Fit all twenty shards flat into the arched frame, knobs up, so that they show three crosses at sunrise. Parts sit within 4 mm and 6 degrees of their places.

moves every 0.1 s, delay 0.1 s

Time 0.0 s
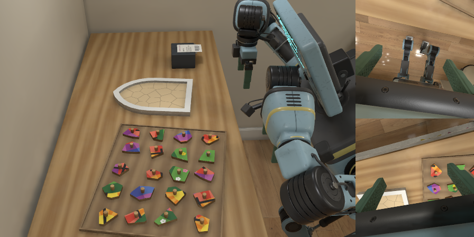C536 R556672535500600500503500400110e577648602 L565680455500600500497500600110e567648381

hold
R500497500e493506498 L500497500e493506503
R501490500e484510495 L501491500e485513508
R501483500e487500495 L501483500e482513512
R501477500e497485497 L500477500e484507515
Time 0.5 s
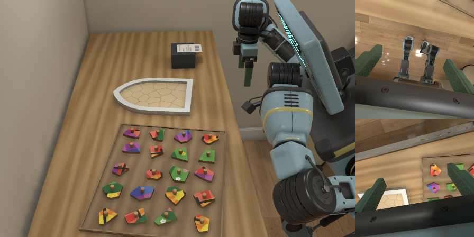C536 R556669535500600500503500400110e574650601 L565677455500600500497500600110e564651383

R501473500500500501500e502477497 L501473500e491496512
R500475500e503477498 L501475500e498486506
R500478500e504477499 L500477500e503480502
R499481500e503479499 L499480500e504479500
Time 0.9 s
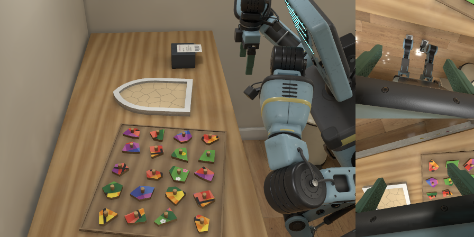C536 R556657535499600500503500400110e574639600 L565665455500600500497500600110e560647388

R499481500e503480499 L499481500e504480499
R499484500500500499500e503482500 L499485500e503483499
R499490500e502486501 L499491500e502488498
hold
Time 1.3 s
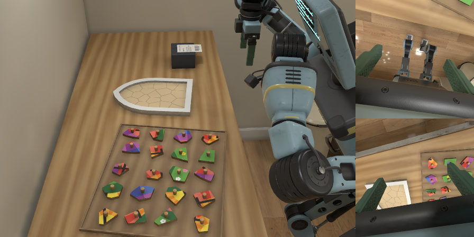C536 R556650535500600500503500400110e575632599 L565658455500600500497500600110e562640387

hold
hold
R500499500 L500499500
hold
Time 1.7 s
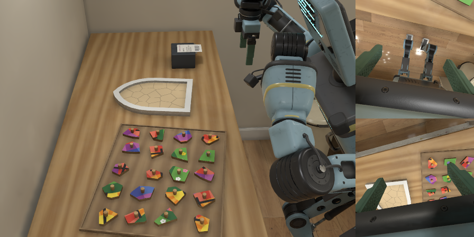C536 R555650535500600500503500400110e575632600 L564658455500600500497500600110e562639387

B500499503
B499497511
B498493523
B498490536
B497487547
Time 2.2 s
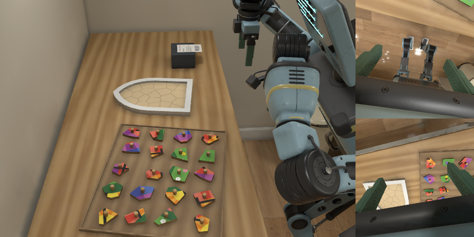C536 R554650532500600500508500400110e568632597 L566658452500600500492500600110e569639384

B497484557
B496482565
B496480570
B496479574
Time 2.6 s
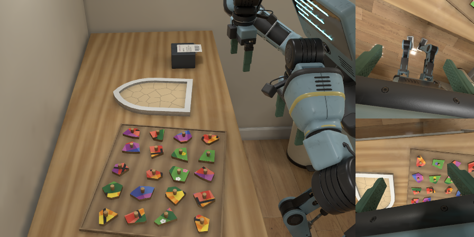C536 R548650523500600500523500403110e555632590 L573658446500600500477500597110e584639379

B496478576
B496478576
B496479573
B496481568
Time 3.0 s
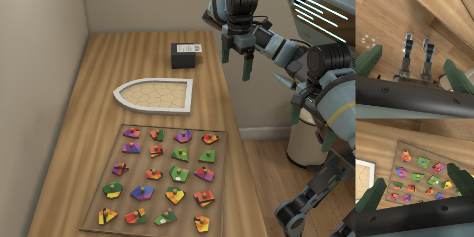C536 R543650507500600500547500412110e530632571 L586658438500600500453500588110e617639377

B497483562
B497485554
B497488544
B498491532
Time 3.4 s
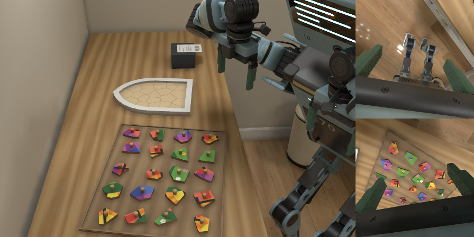C536 R541650494500600500562500422110e518632556 L597658435500600500438500578110e637639379

B499494520
B499498508
hold
hold
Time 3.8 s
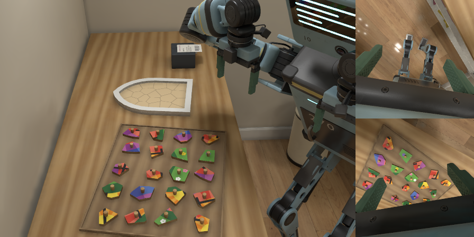C536 R541651491500600500566500425110e516632553 L600658434500600500434500575110e641639380

hold
hold
R497518501500505500460
R495535501500511500460
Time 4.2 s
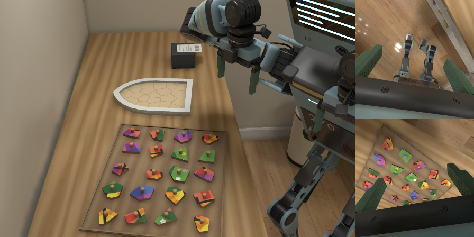C536 R542650491500600500566500425110e516632553 L600658434500600500434500575110e641639380

R492542502500515500460
R490542502500517500460e496517514
R490542502500517500460e496518516
R490541502500517500463e496519514
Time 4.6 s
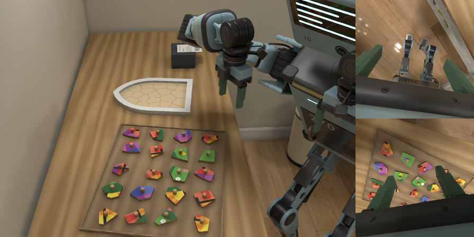C536 R538667491500600500549500413064e513639558 L600658434500600500434500575110e641640380

R489541502500518500500e497518513
R489541502499518500500e498518513
R490541503499518500500e499517512
R490542503500518500500
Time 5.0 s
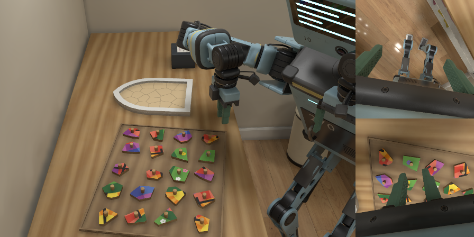C536 R533688493500600500521500402027e512649565 L600658434500600500434500575110e641639380

R490541502500518500500
R490541502500518500500
R490541502500518500500
R489539503500517500500
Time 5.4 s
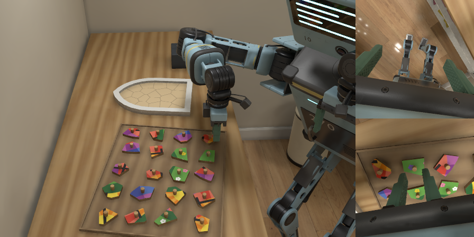C536 R529706494500600501493501400027e511658568 L600658434500600500434500575110e641639380

R490526503499517500500
R492512502499516501500
R494504501500512501500e500497502
R496503500500507500500e501498501
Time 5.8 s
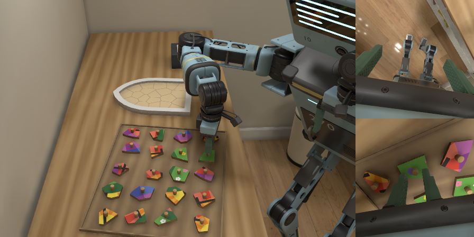C536 R525716495500600500469500405027e512660570 L600658434500600500434500575110e641640380

R498502500500503500500
hold
hold
hold
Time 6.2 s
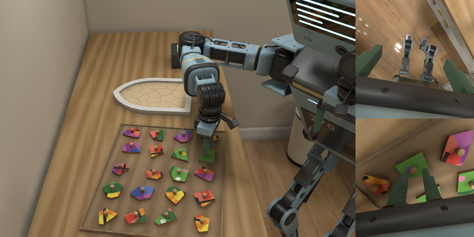C536 R524717495500600500465500406027e512661570 L600658434500600500434500575110e641639380

R502504500
R503509500
R503512500
R501511500
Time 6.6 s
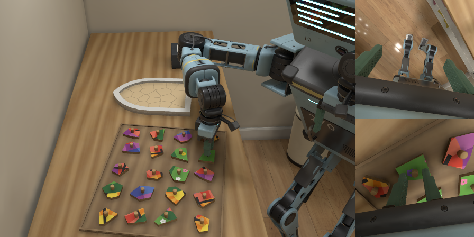C536 R525720495500600500465500406027e512662570 L600658434500600500434500575110e641639380

R500508500
R499504499
hold
R500500500
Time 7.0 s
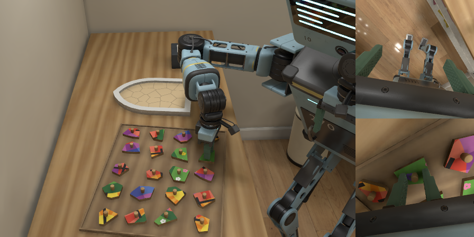C536 R525722495500600500465500406027e512663570 L600658434500600500434500575110e641639380

R500500500500500500479
hold
R500500500
hold
hold
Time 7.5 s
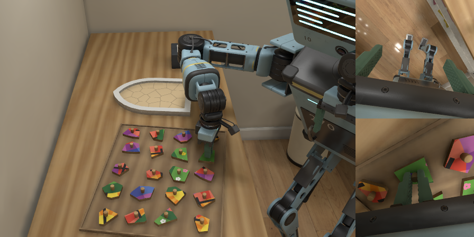C536 R525722495500600500465500406011e512663570 L600658434500600500434500575110e641639380

hold
R500490500
R500480501
R499477506
R498479513
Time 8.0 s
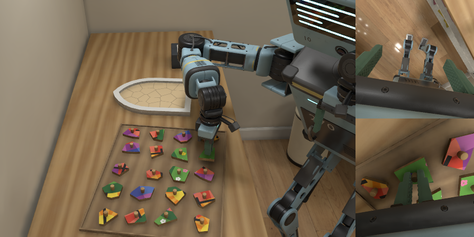C536 R525718495500600500465500406011e512661570 L600658434500600500434500575110e641639380

R495485525
R491491537
R489496547
R489499552500499500500
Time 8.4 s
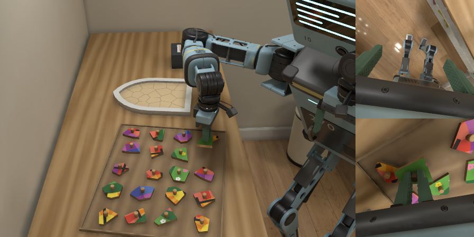C536 R523711508500600500465500406011e519661587 L600658434500600500434500575110e641639380

R488500554
R488500554
R488500553
R488500553e541511538 Le500500500
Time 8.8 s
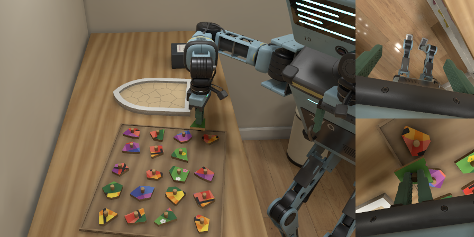C536 R518711531500600500466500406011e535665608 L600658434500600500434500575110e641639380

R488501554e541511533
R489500554500499500500e541510527
R489500554e539510522
R488500554
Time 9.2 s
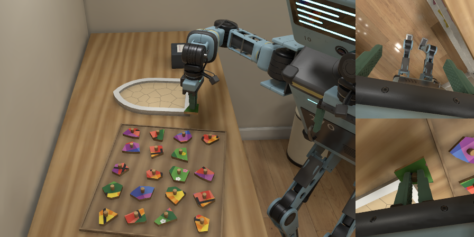C536 R513711555500600499466499406011e554670621 L600658434500600500434500575110e641639380

R488501553e533500516
R488500553501499500500e531493512
R488500554e528488510
R488500553
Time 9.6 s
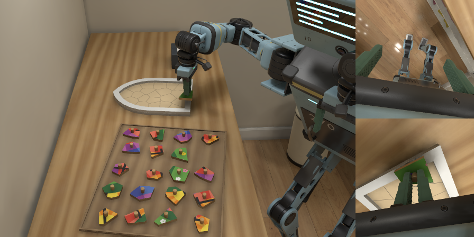C536 R508711578500600499467500405011e568668627 L600658434500600500434500575110e641640380

R489500550
R490500545
R493503535e508502502
R495506524501499500500
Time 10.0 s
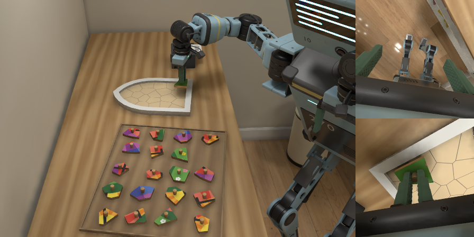C536 R504711597500600499467500405011e573667628 L600658434500600500434500575110e641640380

R497509513
R498511506
R499507502
hold
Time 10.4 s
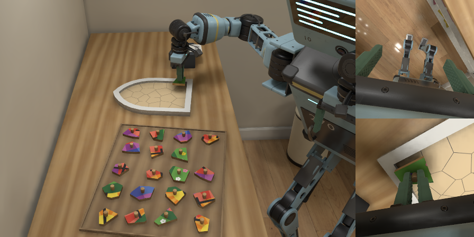C536 R503715604501600500468500405011e575667629 L600658434500600500434500575110e641639380

hold
hold
R502501499
R504503499
R503504500
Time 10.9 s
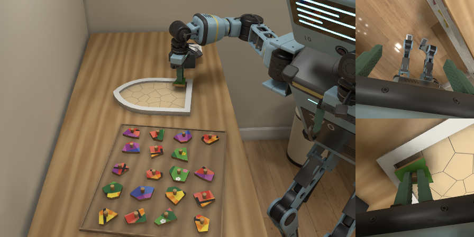C536 R503715604500600500468500405011e575667629 L600658434500600500434500575110e641639380

R501504500
R500504500
R500505500
R500505500
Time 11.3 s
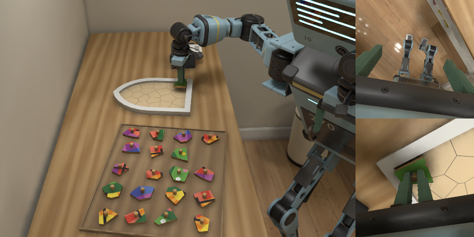C536 R504717604501600500468500405011e576668629 L600658434500600500434500575110e641639380

R500505500
R500504500
R501504500
R501504501
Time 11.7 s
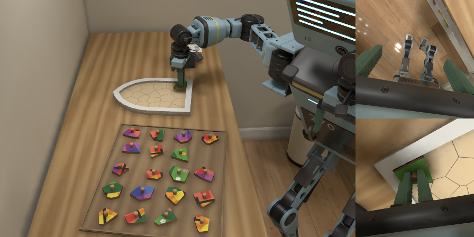C536 R504719604501600500468500405011e576668629 L600658434500600500434500575110e641639380

R501503501e501505500
R501502501e501505500
R501502500
hold
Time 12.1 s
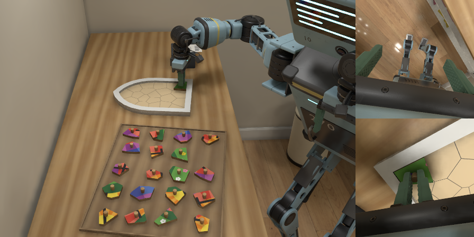C536 R504720604500600500468500405011e576669629 L600658434500600500434500575110e641639380

hold
R500500500500500500500
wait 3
R500500500500500500516
hold
hold
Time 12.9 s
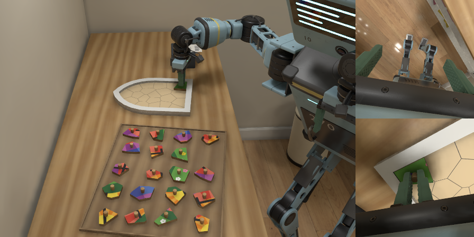C536 R504720604500600500468500405015e577669629 L600658434500600500434500575110e641639380

hold
R500498500500501500500
R500492500500503500500
R500486498500506500500
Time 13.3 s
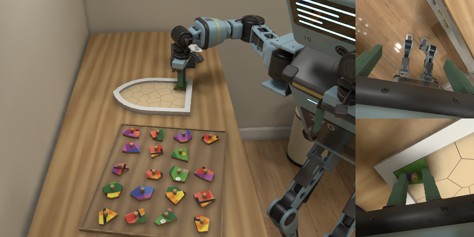C536 R504720604500600500468500405027e577669629 L600658434500600500434500575110e641639380

R498486491500511500500
R495490481500515500500
R491495468500518499500e479501495
R488498457500518499500e470503492
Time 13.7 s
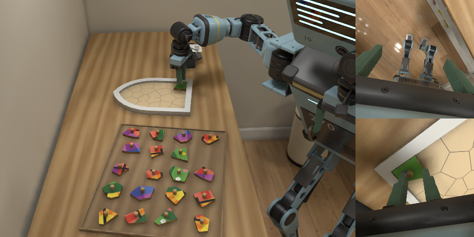C536 R503715600500600500453500411027e574667628 L600658434500600500434500575110e641639380

R486500451500518500500
R486500448500518500500
R486501446499518500500
R485500445499518501500
